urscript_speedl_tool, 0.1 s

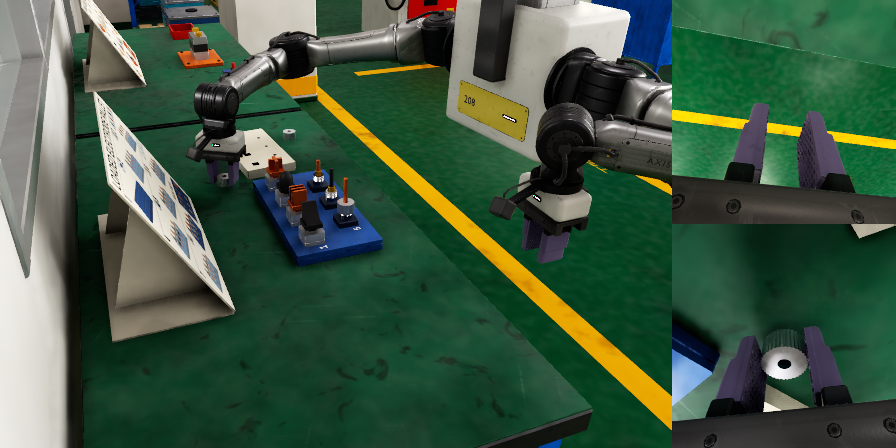R -248 596 1227, 0 100 0, -98 0 20, 33. L 304 480 755, 0 100 1, -35 0 94, 27. Base. Camera 630, 0 51 86, 100 0 0

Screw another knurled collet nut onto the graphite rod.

speedl(in_tool([0.013, -0.050, -0.124, 0.00, -0.04, -0.73]), a=5) # right
rq_move(255) # right
speedl(in_tool([0.000, 0.000, 0.000, 0.00, 0.00, 0.00]), a=5) # left
rq_move(183) # left
set_base([0.000, 0.000, 0.00])
